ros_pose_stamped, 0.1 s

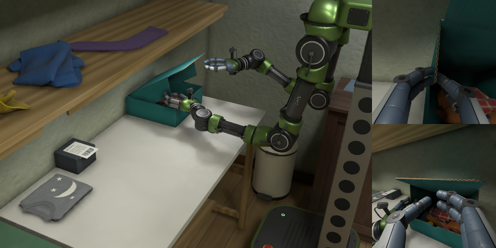R 591 -49 253, 92 40 -6, 40 -92 0, 9, tips 0 -13 144, 12 14 146, -12 12 146. L 707 123 146, 99 -6 11, -6 -100 1, 0, tips 0 7 145, 12 -7 146, -12 -7 147. Base. Camera -144 1739 1040, 37 -79 -49, -90 -44 3
right_pose: {position: {x: 0.5911, y: -0.0493, z: 0.2529}, orientation: {x: -0.712, y: -0.150, z: -0.671, w: 0.138}}
right_gripper: {position: 0.0090}
right_thumb: {thumb_x: 0.0000, thumb_y: -0.0132, thumb_z: 0.1439}
right_index: {index_x: 0.0115, index_y: 0.0136, index_z: 0.1457}
right_middle: {middle_x: -0.0115, middle_y: 0.0122, middle_z: 0.1459}
left_pose: {position: {x: 0.7074, y: 0.1230, z: 0.1462}, orientation: {x: 0.667, y: -0.015, z: 0.745, w: 0.025}}
left_gripper: {position: 0.0000}
left_thumb: {thumb_x: 0.0000, thumb_y: 0.0074, thumb_z: 0.1447}
left_index: {index_x: 0.0115, index_y: -0.0072, index_z: 0.1457}
left_middle: {middle_x: -0.0115, middle_y: -0.0074, middle_z: 0.1467}
base: {forward: 0.0000, left: 0.0000, turn_left: 0.000}

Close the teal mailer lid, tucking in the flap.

right_pose: {position: {x: 0.5898, y: -0.0041, z: 0.2887}, orientation: {x: -0.715, y: -0.198, z: -0.648, w: 0.175}}
right_gripper: {position: 0.0073}
right_thumb: {thumb_x: 0.0000, thumb_y: -0.0112, thumb_z: 0.1429}
right_index: {index_x: 0.0115, index_y: 0.0116, index_z: 0.1447}
right_middle: {middle_x: -0.0115, middle_y: 0.0102, middle_z: 0.1449}
left_pose: {position: {x: 0.7076, y: 0.1226, z: 0.1456}, orientation: {x: 0.669, y: -0.016, z: 0.743, w: 0.026}}
left_thumb: {thumb_x: 0.0000, thumb_y: -0.0067, thumb_z: 0.1377}
left_index: {index_x: 0.0115, index_y: 0.0019, index_z: 0.1425}
left_middle: {middle_x: -0.0115, middle_y: 0.0106, middle_z: 0.1368}
base: {forward: -0.0001, left: -0.0001, turn_left: 0.000}
